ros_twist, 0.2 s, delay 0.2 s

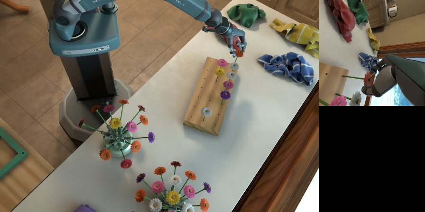R 255 736 169, 52 23 -82, -40 92 0, 25, tips 15 18 124, 15 72 125, 6 44 71. Base. Camera 1047 192 1177, -49 11 -87, 18 98 3

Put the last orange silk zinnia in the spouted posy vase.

twist: {linear: {x: -0.014, y: -0.197, z: 0.076}, angular: {x: -0.11, y: 0.29, z: -0.31}}
gripper: {position: 0.009}
thumb: {thumb_x: 0.000, thumb_y: 0.000, thumb_z: 0.000}
index: {index_x: 0.000, index_y: 0.000, index_z: 0.000}
middle: {middle_x: 0.000, middle_y: 0.005, middle_z: -0.009}
cmd_vel: {linear: {x: 0.000, y: 0.000}, angular: {z: 0.00}}
